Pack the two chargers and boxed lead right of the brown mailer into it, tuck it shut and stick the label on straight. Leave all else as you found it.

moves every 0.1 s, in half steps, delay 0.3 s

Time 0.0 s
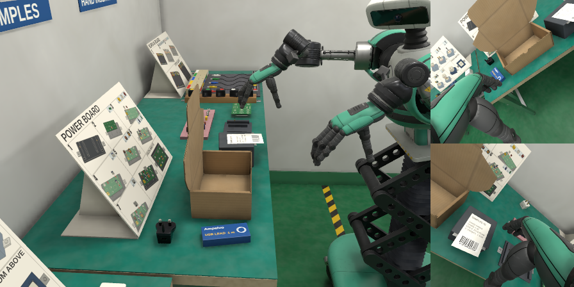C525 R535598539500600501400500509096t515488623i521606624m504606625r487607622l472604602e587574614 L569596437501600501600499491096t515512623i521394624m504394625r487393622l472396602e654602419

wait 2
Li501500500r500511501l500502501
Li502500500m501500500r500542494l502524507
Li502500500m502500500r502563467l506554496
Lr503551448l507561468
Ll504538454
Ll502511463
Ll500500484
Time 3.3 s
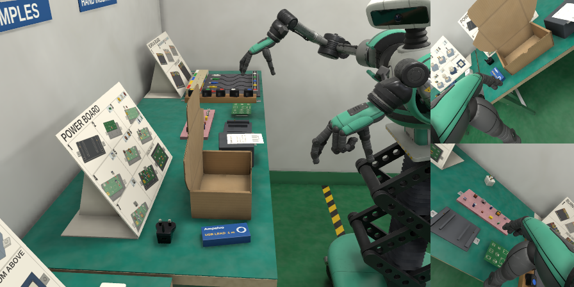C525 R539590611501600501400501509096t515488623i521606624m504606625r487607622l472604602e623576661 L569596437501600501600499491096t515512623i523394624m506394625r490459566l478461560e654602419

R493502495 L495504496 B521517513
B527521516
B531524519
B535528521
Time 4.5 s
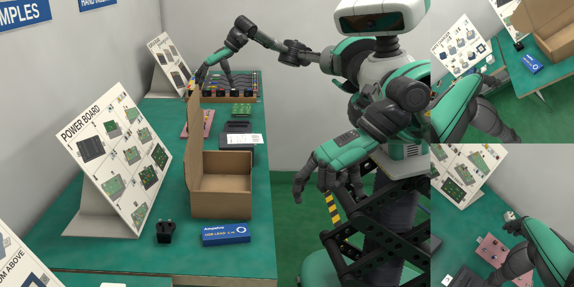C525 R496590566500600501400500494096t515488623i521606624m504606625r487607622l472604602e571576627 L550596397500600501600499505096t515512623i523394624m506394625r490459566l478461560e636602392

B527521517
B522517513
B516513509
B509508506
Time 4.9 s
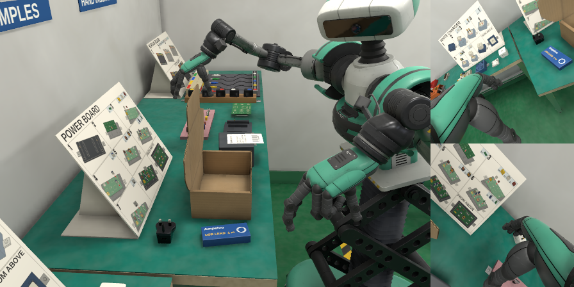C525 R478591543500600501401501488096t515488623i521606624m504606625r487607622l472604602e550576610 L543596379501600501599499511096t515512623i523394624m506394625r490459566l478461560e630602379

hold
hold
hold
hold
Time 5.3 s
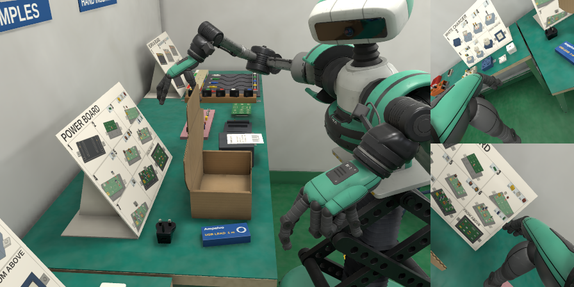C525 R470591532501600501401501485096t515488623i521606624m504606625r487607622l472604602e540576601 L540596370501600501599499514096t515512623i523394624m506394625r490459566l478461560e627602373

hold
hold
hold
R499498504 Li501502501
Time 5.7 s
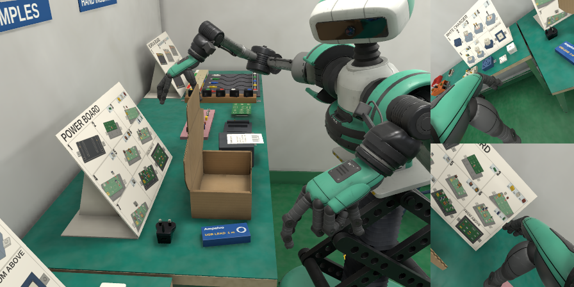C525 R471590533500600500401500485096t515488623i521606624m504606625r487607622l472604602e540576601 L541596370500600501599500514096t515512623i523394624m506394625r490459566l478461560e627602373

R484494514 Lt500494501i501509501m500506500
R470486525 Lt500489501i500514501m500512500
R451480542 Lt500489501m500512500
R438474554 Lt500494500i500503500m500505500
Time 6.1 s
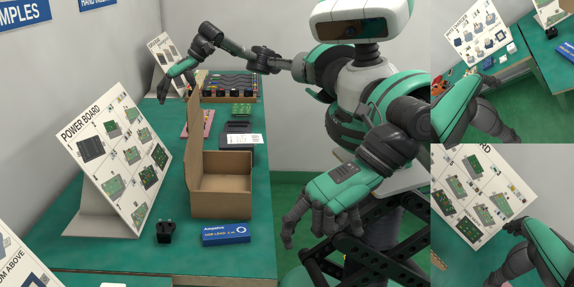C525 R470590533500600501401500485096t515488623i521606624m504606625r487607622l472604602e540576601 L541596370500600501599499514096t515512623i523395624m506394625r490459566l478461560e627602373

R430472560
R430470560 Lt500492501i500504500m500504500r500500499l500500499
R433472557 Lt500498500i500501500m500502500r500501500l501500500
R441476551 Lt500493500i500501500m500503500r500500499
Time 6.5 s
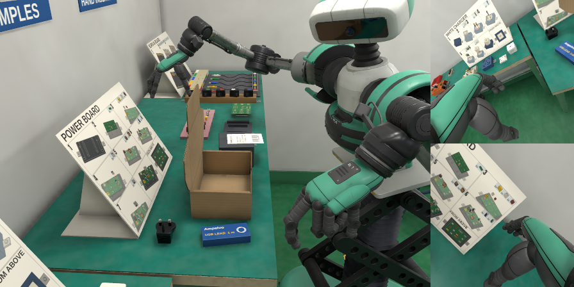C525 R461586541501600500401501484096t515488623i521606624m504606625r487607622l472604602e539575599 L541596370500600501599500514079t515501624i524408626m506406625r490459566l478461560e627602373

R454482539 Lt500502500r499500500
R468486529 Lt500502500
R484492515
hold
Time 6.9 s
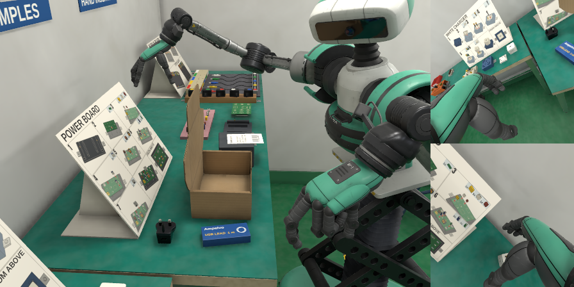C525 R446581553501600500401501484096t515488623i521606624m504606625r487607622l472604602e534572595 L541596370500600501599500514073t515496625i524409626m506408625r490460566l479461560e627602373

hold
Lr501500500
hold
R500500500 L499502502500502500500
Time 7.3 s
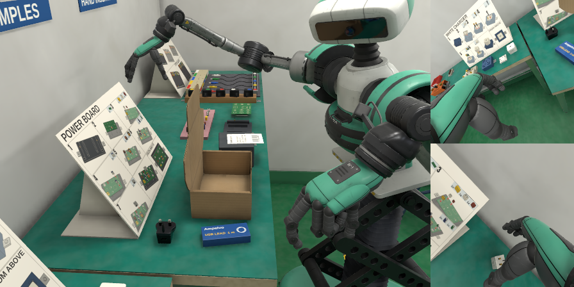C525 R442579556501600500401501484096t515488623i521606624m504606625r487607622l472604602e532570593 L541596370500600501599499514074t515498625i524409626m506409625r490460566l479461560e627602373

L493506508501510498500
L488510517501520496500e484504496
L480514525501530496500e476508496
L473518533501542496500e470508495
L471520540501550498500e466506494
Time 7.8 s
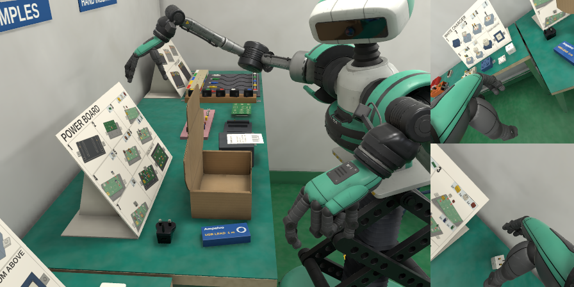C525 R442579556501600500401501484096t515488623i521606624m504606625r487607622l472604602e532570593 L541596370501600501599499513074t515498625i524409626m506409625r491460566l479461560e627602373

L468522546503556499500e462506495
L467524550502562501500e460504494
L464520553501568503500e453502494
L466518554502568505500e453498494
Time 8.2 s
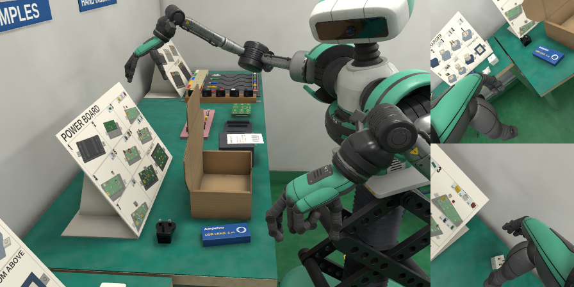C525 R442579556500600500401501484096t515488623i521606624m504606625r487607622l472604602e532570593 L535600378504600501598497482074t515498625i524409626m506409625r491460566l479461560e621603372

L468516552504568508500e455494494
L472516549503566510500e459494496
L475512546504562512500
L479510541504556512500
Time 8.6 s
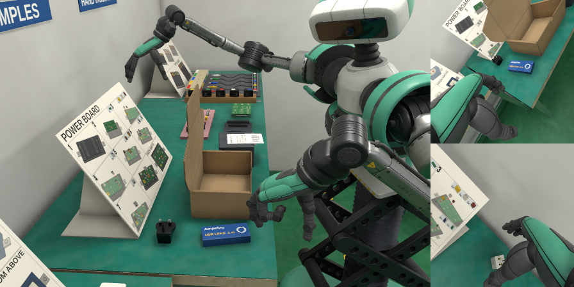C525 R442579556501600501401501484096t515488623i521606624m504606625r487607622l472604602e532570593 L527605389503600500578498437074t515498625i524409626m506409625r491460566l479461560e611602370

L481508536504548512500e469490497
L483508528505542510500e475488497
L488506521505534510500e482488498
L492504516505524508500e488490498
